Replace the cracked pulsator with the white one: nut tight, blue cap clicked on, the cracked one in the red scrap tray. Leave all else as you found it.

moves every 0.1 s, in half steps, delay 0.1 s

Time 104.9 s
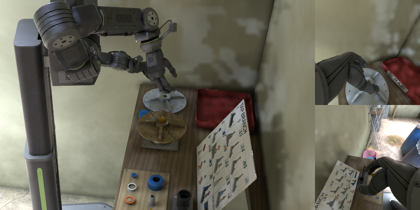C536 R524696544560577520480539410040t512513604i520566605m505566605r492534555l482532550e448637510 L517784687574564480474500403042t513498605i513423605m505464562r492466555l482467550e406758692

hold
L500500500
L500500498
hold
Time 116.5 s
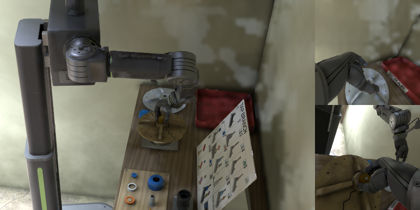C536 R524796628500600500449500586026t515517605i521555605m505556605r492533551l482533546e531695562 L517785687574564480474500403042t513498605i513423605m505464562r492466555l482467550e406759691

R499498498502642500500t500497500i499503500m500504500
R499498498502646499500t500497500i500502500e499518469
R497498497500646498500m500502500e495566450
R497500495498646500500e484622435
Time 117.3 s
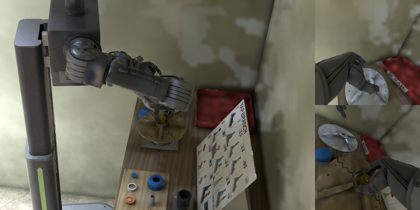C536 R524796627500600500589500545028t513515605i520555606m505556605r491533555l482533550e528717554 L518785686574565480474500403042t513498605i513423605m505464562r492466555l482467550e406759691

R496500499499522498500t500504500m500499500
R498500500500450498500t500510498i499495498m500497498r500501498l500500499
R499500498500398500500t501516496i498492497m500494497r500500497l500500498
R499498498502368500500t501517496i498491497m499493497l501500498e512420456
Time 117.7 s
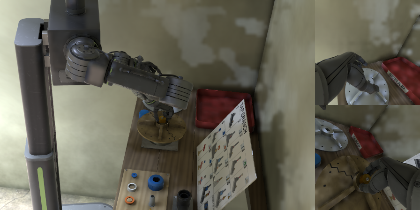C536 R524796627500600500585500552023t514519604i520553605m505555604r492534554l482533549e529713555 L518785687574564480474500403042t513498605i513423605m505464562r492466555l482467550e406759691

R499496498502356500500r500500498l501500498
R499496498502352500500i499490497m500493498r500500498l501501498
R499496498500352500500t499516496r500500498
R500496498500352500500r500500498l500500498
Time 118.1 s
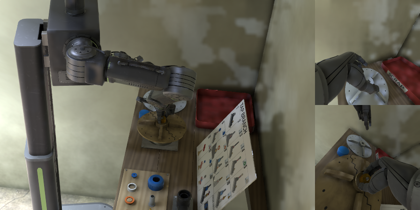C536 R523796627500600500520500598021t514520604i520553605m505555604r492534551l483534547e531699554 L517785686574564480474500403042t513498605i513423605m505464562r492466555l482467550e406759691

R500496498502352500500e503446585
R500496500502352500500t498516496r500500498l500500498e500486578
R500496500500358500500e497520557 Le500500502
R502498499498398500500
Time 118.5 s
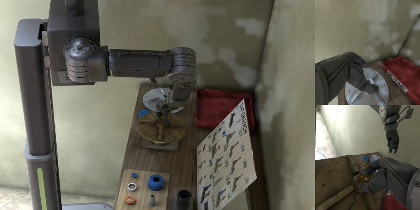C536 R523796627500600502442498581022t515518604i520552605m505553604r492534549l482534545e531694565 L518785686574564480474500403042t513498605i513423605m505464562r492466555l482467550e406759691

R505498497496442499500t497518495i498493498m500496498r500501498l500501498
hold
Rt497516496i498490497m499494498
hold
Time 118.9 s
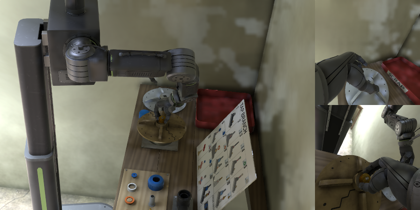C536 R523796627499600500423500564021t514520604i520554606m505555605r492535547l482534543e531696568 L517785687574564480474500403042t513498605i513423605m505464562r492466555l482467550e406759691

hold
R501498502500516498500t499507498i499495498m500496498e502506484
R500500502500536498500t500499500i499500500m501500500
R500500502502574499500t500499500i500501500m501501500e503496451
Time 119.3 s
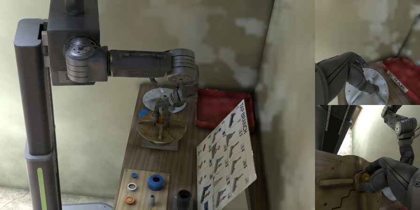C536 R523796627500600500428500569023t514520604i521554605m505556605r492535547l482535543e531696566 L517785687574564480474500403042t513498605i513423605m505464562r492466555l482467550e406759691

R500498500502608499500t500499500i500502500m500502500
R500498500502634500500t500499500i500502500m500502500
R498496500502644500500t500498500i500502500m500503500
R498496500502646500500t501497500i500503500m500503500e499518469
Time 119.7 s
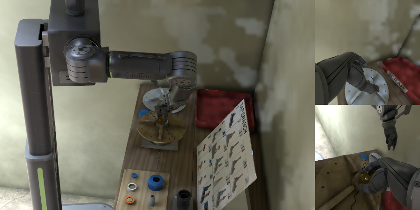C536 R524796628500600501487499599028t513517604i521557606m505558605r492535547l482535543e531693560 L518785687574564480474500403042t513498605i513423605m505464562r492466555l482467550e406759692

R497498497500646500500e495566452
R497500495498646500500t501499499e484622435
R496502491496646501500t499502500i499495500m500498501r500499508l500498507
R496502489496644501500t499501500i499494499m500496500
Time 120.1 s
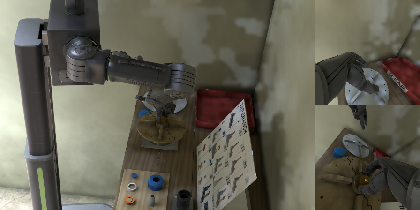C536 R524795628500600501564499577032t514514604i520558606m505560605r492534549l482534544e530707552 L517785687574564480474500403042t513498605i513423605m505464562r492466555l482467550e406759691

R496502493498636501500m500495500e483588547
R495500497500588500500t499500500i500499500m500495500e495532556
R496500499500526498500t500503500i500497500m500499500
R496500499500454498500t500508499i499495499m500497498r500500499l501501499
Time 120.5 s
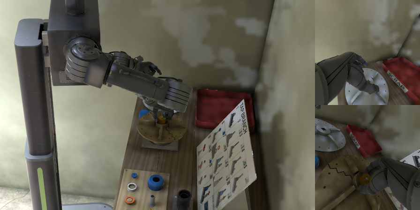C536 R524796627500600500595500530028t513515604i520556606m505557606r492534555l482532550e528716558 L518785687574564480474500403042t513498605i513423605m505464562r492466555l482467550e406759691

R497500497500402498500t501513498i499493498m500495497r500500497l501500498
R497498497500370500500t500512498i499493498m500494498l501500498e512424456
R497498497500356500500t500511498i499491498m500493498l501500498e512412474
R499498498500352500500r500500498l501500498
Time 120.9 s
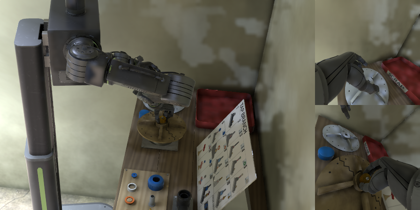C536 R523796627500600500560500580022t514520604i520554605m505556605r492534553l483533548e530706552 L518785686574564480474500403042t513498605i513423605m505464562r492466555l482467550e406759691

R499498498502352500500r500500498
R499496498502352500500r500500498l500500498
R500496498502352500500e503446577
R500496498500350500500t499513497i499493498m500495499r500500498l500500498e501482576
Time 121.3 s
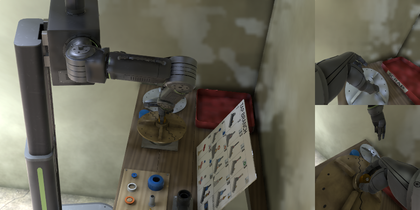C536 R523796627500600501482499598022t514519604i520553606m505554605r492533550l483533546e531694559 L517785687574564480474500403042t513498605i513423605m505464562r492466555l482467550e406759691

R500496498500358500500t499510498i499495498m500497499e499518559 Le502500500
R501498496t499505499i500498499m500499499r500500499l501500500e499530522
R503500497496470499500t499500500i500501500m500501500r500500501l500500501e500528490
R502500499498544500500t499499500i500501500m500502500
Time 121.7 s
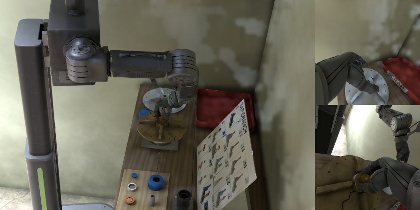C536 R523796627500600501430499572023t515518604i520554606m506555605r492533549l483533545e531696565 L518785687574564480474500403042t513498605i513423605m505464562r492466555l482467550e406759691

R500500498498598500500t499498500i500501500m500502500
R499498498500630500500t499497500i499502500m500502500
R499498498502642500500t500496500i499503500m500504500
R500498498502646499500t500497500m500503500e500510475
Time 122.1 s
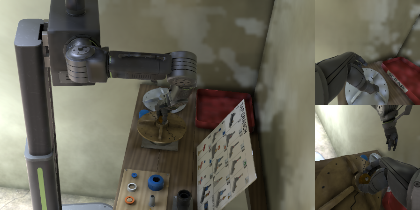C536 R523796628500600500485500599029t514515605i520557606m506558605r492533550l482533545e531693560 L518785687574564480474500403042t513498605i513423605m505464562r492466555l482467550e406759692

R500498498500646498500t499500500i500506500m500503500r500500502l500500501e496560454
R497500495498646500500t499503500i500504500r500500503l500500503e487616433
R496502489496646501500t499503500i500496500m500498501r499501505l500500504e476644451
R497502487498646501500m500496501e473636492
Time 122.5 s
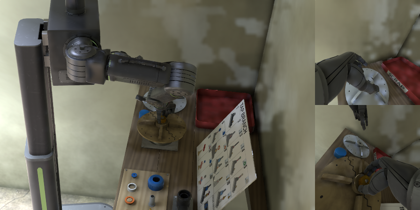C536 R524795628500600501563499578033t513515605i520560606m506560605r492533553l482533548e530707552 L518785687574564480474500403042t513498605i513423605m505464562r492466555l482467550e406759692

R496502491498640501500t500501500i500493500m500495500l500500502e481592545
R497500497498590500500i500496500m500494500r500500501e495536556
R496500501499528498500t500506499i500496499m500498499r500500499
R498500500500454498500t500510498i499494498m499496498r500500498l500500498
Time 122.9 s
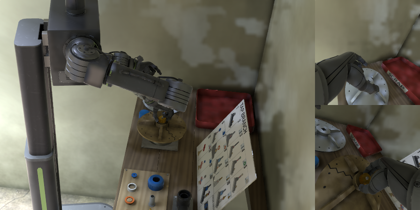C536 R524796627500600500595500530026t513517605i520555606m506557606r491534555l482533550e528716558 L518785687574564480474500403042t513498605i513423605m505464562r492466555l482467550e406759691

R497500497500402500500t501514497i499493497m499494497l501500498
R497498495500370500500r500500498e512422458
R499498498500356500500t500512498i499492498m500493498r500500498l501501498
R498498500502352500500r500500498e512406503
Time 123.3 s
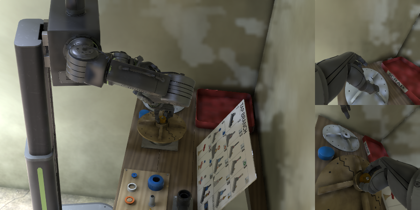C536 R523796627500600500560500580022t514521604i520555605m505556605r492534553l482533548e530706552 L518785686574564480474500403042t513498605i513423605m505464562r492466555l482467550e406759692

R498498500502352500500r500500498l500500498
R499498498502352500500m500495498r500500498l500500498
R499496498500350500500t499513496i499494498r500500498
R500496500500350500500e501482576
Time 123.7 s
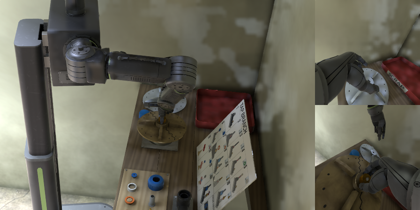C536 R523796627500600501482499598022t514519604i520553605m505555605r492534550l482534545e531693560 L518785686574564480474500403042t513498605i513423605m505464562r492466555l482467550e406759692

R500496500500358500500t499511498i499495499m500496499r500500498l500500499e499518557 Le500496498
R501498496t499505500i500499500m500499500r500501500e499534520
R503500497498470500500t499501500i500501500m500502500r500500501l500500501e500528490
R502500499498544500500t499499500i500501500m500502500l500500501
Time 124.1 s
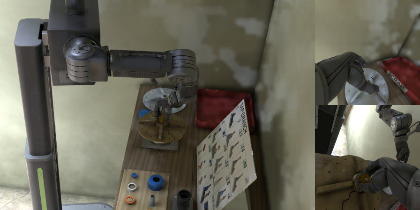C536 R523796627500600501430499572023t515519605i521554606m505555605r492534550l482534545e531696565 L518785687574564480474500403042t513498605i513423605m505464562r492466555l482467550e406758691

R500500500498598500500t499498500i500501500m500502500
R499498498500630500500t499498500i500502500m500503500
R499498498502642500500t500497500i500503500m500504500
R499498498502646499500e500510473
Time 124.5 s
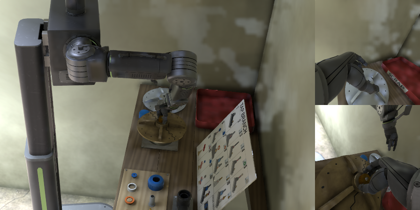C536 R523796628500600501485499599029t513516605i521557606m505558605r492534551l482534546e531693560 L518785687574564480474500403042t513498605i513423605m505464562r492466555l482467550e406758691

R499500498500646500500i500503500m500503500r500500501l500500501e496560454
R497500495498646500500e486616435
R498502489496646501500t499503500i499496500m501498501r500500505l501499504
R497502487496646501500t499503500i499494500m501496501r500500504
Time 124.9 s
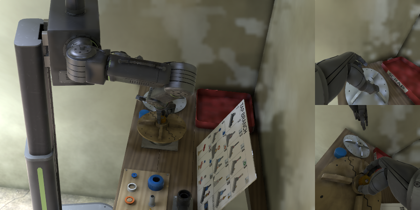C536 R524795628500600501563499578033t513514605i521559606m505561605r492534552l482533547e530706552 L518785687574564480474500403042t513498605i513423605m505464562r492466555l482467550e406759691

R496502491498640501500m500495500e481594545
R495500497498592500500m500494500e494540554
R496500501499528498500t500505499i499496499m500498499
R496500499500454498500t501510498i499494498m500496498r500500498l500501499e508464492
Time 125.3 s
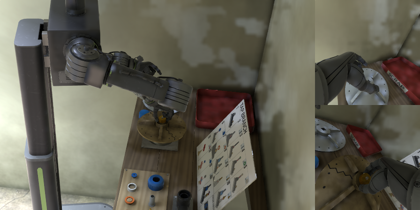C536 R524796627500600500595500530026t512517605i520555606m505557606r492534555l482533550e528716558 L518785687574564480474500403042t513498605i513423605m505464562r492466555l482467550e406759691

R497500497500400498500t501514497i499492497m500494497l500500498
R497498495502370500500t501512497r500500497
R497498497500358500500t500512498i499492498m500494498l501500498e513410472
R499498498500354500500i499491498r500500498l501500498
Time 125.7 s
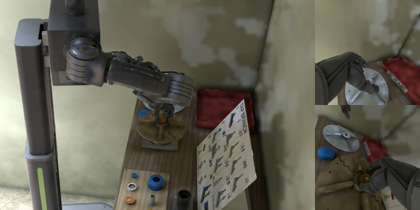C536 R523796627500600500560500580022t514520604i520554605m506556605r492534553l482533548e530706552 L518785686574564480474500403042t513498605i513423605m505464562r492466555l482467550e406759691

R498496500500352500500r500500498
R499496498502350500500t499512497r500500498l500500498
R500496498502350500500
R500496498502350500500i499494498r500500498l500500498e501484576
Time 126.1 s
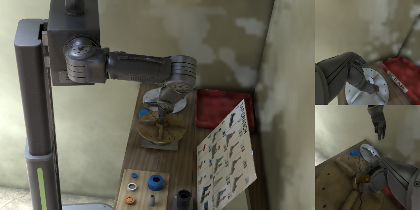C536 R523796627500600501481499598022t513519604i520553605m506555605r492534550l482533545e531693560 L518785687574564480474500403042t513498605i513423605m505464562r492466555l482467550e406759691

R500496498500356500500e499518559 Le500498500
R501498496498394500500
R503500497496440499500m500497499r500501498l500501499
hold
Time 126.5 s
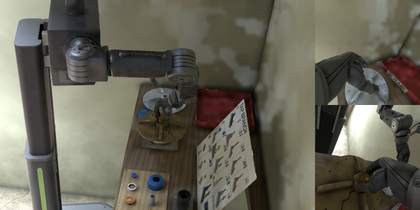C536 R523796627500600501426499567022t514520604i521554606m506555605r492534549l482533544e531696567 L518785687574564480474500403042t513498605i513423605m505464562r492466555l482467550e406758691

R500498500
hold
hold
R500498500500514500500t499507499i499495499m500497499r500501500e502508484
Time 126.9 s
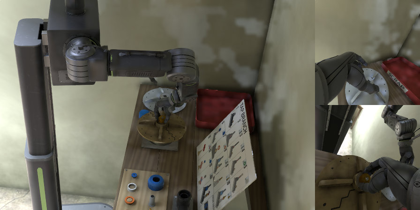C536 R523796627500600500424500565022t514520604i521554606m506555605r492534548l482534543e531696568 L517785687574564480474500403042t513498605i513423605m505464562r492466555l482467550e406758691

R500500500500534500500t500501500i500499500m500499500r500501500e502508466
R500500500500574500500t500499500i500501500m500501500r500499500
R500500500500608500500t500499500i500502500m500502500r500499500
R498498500500632500500t500498500i500502500m500502500
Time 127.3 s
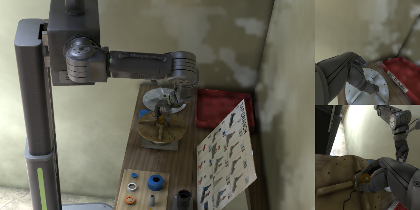C536 R523796627500600500449500586026t513518604i521556606m506557605r492534548l482534543e531695562 L518785687574564480474500403042t513498605i513423605m505464562r492466555l482467550e406759691

R498498500502642500500t501498500i500502500m500503500
R499496498502646499500t501497500i500503500m500503500e500512475
R499498498500648498500e495568450
R497500495498646500500e485622433
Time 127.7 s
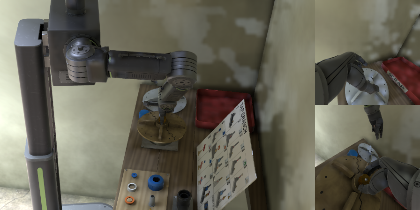C536 R524795628500600502528498596033t514514605i521559606m506560605r492534548l482534543e531696557 L517785687574564480474500403042t513498605i513423605m505464562r492466555l482467550e406759691

R496502489496646501500t499502500i499495500m499497500r499500508l500499507
R497502487496646501500i499494500m499495500
R496502491498636501500e482586549
R495500497498586500500m500495500r500500502e495532556
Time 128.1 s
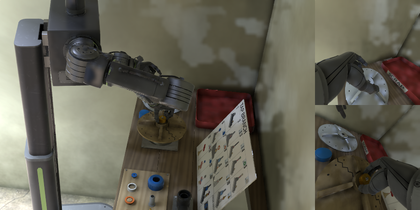C536 R524796627499600500589500545028t513515605i521556606m505557605r491534555l482533550e528716554 L518785686574565480474500403042t513498605i513423605m505464562r492466555l482467550e406759691

R496500499499520498500t500505499i499495498m500499499
R496500499500448498500t500510498i499493497m500497498r500500498l500500498
R497500497500398500500t501514497i498491497m500495497l501500498
R497498497502368500500m500495498r500500497e512422456
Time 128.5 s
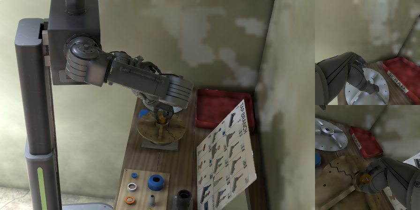C536 R524796627500600500586500552023t513519604i520554605m505556604r491534554l482533549e529712555 L518785687574564480474500403042t513498605i513423605m505464562r492466555l482467550e406758691

R497498497502354500500i498491498m500495499l501501498
R496498499502350500500t499511498r500500498l501500498e512402509
R498498500500350500500r500500498
R499498498500350500500r500500498l500500498
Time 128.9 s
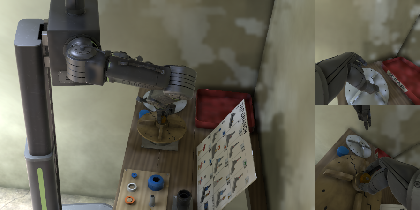C536 R523796627500600501521499598022t513519604i520553605m505554605r492534552l483533547e531698554 L518785686574564480474500403042t513498605i513423605m505464562r492466555l482467550e406758691

R499498498500350500500
R499496498502350500500i499493498r500500498l500500498e500490570
R499496498500360500500t499510498i500495498m500498499l500500499e498522551 Le502502500
R501498496498412500500t499504500i500498500m500499500r500501500e499532520
